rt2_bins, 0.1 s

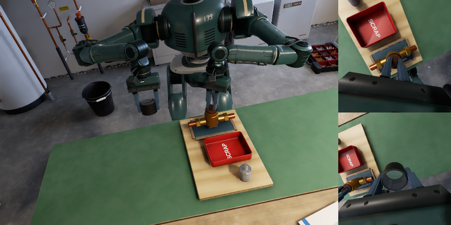R 486 -188 203, 29 3 -96, 8 -100 -1, 57. L 431 42 138, 27 -15 -95, -45 -89 1, 16. Base. Camera 1154 -6 777, -73 -12 -67, -4 99 -14

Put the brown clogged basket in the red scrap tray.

0 128 128 128 128 128 128 150 128 128 128 128 128 128 255 128 128 128
